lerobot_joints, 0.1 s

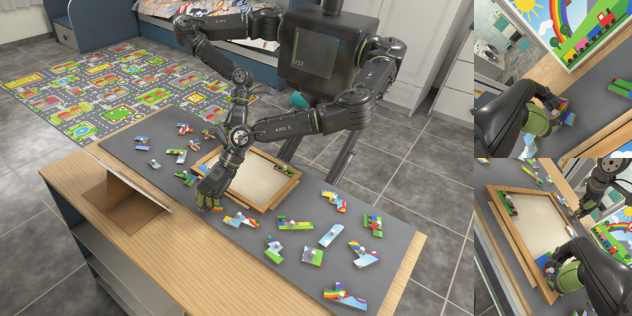R joints 89 45 -113 133 -146 60 -103, 379 -90 42, 1 -1 -100, 87 50 0, 6, tips 16 35 124, 24 56 125, 6 55 125, -10 40 63, -21 39 57. L joints 86 10 -105 61 61 -50 61, 650 20 35, 0 0 -100, -99 12 0, 18, tips 15 -31 124, 24 -63 125, 6 -64 125, -10 -40 66, -21 -39 59. Torso joints 303. Base. Camera 1093 455 732, -60 -47 -65, -63 78 3
{"right_j1.pos": 89.1, "right_j2.pos": 44.9, "right_j3.pos": -113.5, "right_j4.pos": 133.1, "right_j5.pos": -145.8, "right_j6.pos": 60.1, "right_j7.pos": -103.4, "right_grip.pos": 6, "right_thumb_x.pos": 15.5, "right_thumb_y.pos": 35.0, "right_thumb_z.pos": 123.8, "right_index_x.pos": 24.0, "right_index_y.pos": 56.3, "right_index_z.pos": 124.9, "right_middle_x.pos": 5.9, "right_middle_y.pos": 55.3, "right_middle_z.pos": 125.1, "right_ring_x.pos": -9.6, "right_ring_y.pos": 40.1, "right_ring_z.pos": 63.5, "right_little_x.pos": -21.2, "right_little_y.pos": 39.3, "right_little_z.pos": 57.2, "left_j1.pos": 85.7, "left_j2.pos": 10.1, "left_j3.pos": -105.4, "left_j4.pos": 61.4, "left_j5.pos": 60.8, "left_j6.pos": -50.3, "left_j7.pos": 60.8, "left_grip.pos": 19, "left_thumb_x.pos": 15.1, "left_thumb_y.pos": -30.7, "left_thumb_z.pos": 124.3, "left_index_x.pos": 23.7, "left_index_y.pos": -63.5, "left_index_z.pos": 125.3, "left_middle_x.pos": 5.9, "left_middle_y.pos": -63.7, "left_middle_z.pos": 125.1, "left_ring_x.pos": -9.6, "left_ring_y.pos": -39.8, "left_ring_z.pos": 66.0, "left_little_x.pos": -21.4, "left_little_y.pos": -38.8, "left_little_z.pos": 59.2, "t1.pos": 303.0, "forward.pos": 0.0, "left.pos": 0.0, "turn_left.pos": 0.0}

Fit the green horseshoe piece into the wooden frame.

{"right_j1.pos": 88.8, "right_j2.pos": 45.0, "right_j3.pos": -113.6, "right_j4.pos": 133.1, "right_j5.pos": -146.2, "right_j6.pos": 60.0, "right_j7.pos": -103.3, "right_grip.pos": 4, "right_thumb_x.pos": 15.4, "right_thumb_y.pos": 36.0, "right_thumb_z.pos": 123.3, "right_index_x.pos": 23.7, "right_index_y.pos": 55.5, "right_index_z.pos": 124.6, "right_middle_x.pos": 5.9, "right_middle_y.pos": 54.4, "right_middle_z.pos": 124.7, "right_ring_x.pos": -9.7, "right_ring_y.pos": 40.2, "right_ring_z.pos": 64.2, "right_little_x.pos": -20.7, "right_little_y.pos": 39.3, "right_little_z.pos": 57.6, "left_j1.pos": 85.7, "left_j2.pos": 10.1, "left_j3.pos": -105.4, "left_j4.pos": 61.4, "left_j5.pos": 60.8, "left_j6.pos": -50.3, "left_j7.pos": 60.8, "left_grip.pos": 19, "left_thumb_x.pos": 15.1, "left_thumb_y.pos": -29.7, "left_thumb_z.pos": 124.3, "left_index_x.pos": 23.8, "left_index_y.pos": -63.7, "left_index_z.pos": 125.3, "left_middle_x.pos": 6.0, "left_middle_y.pos": -63.9, "left_middle_z.pos": 125.1, "left_ring_x.pos": -9.6, "left_ring_y.pos": -39.9, "left_ring_z.pos": 66.5, "left_little_x.pos": -21.2, "left_little_y.pos": -38.6, "left_little_z.pos": 59.3, "t1.pos": 303.0, "forward.pos": 0.0, "left.pos": 0.0, "turn_left.pos": 0.0}
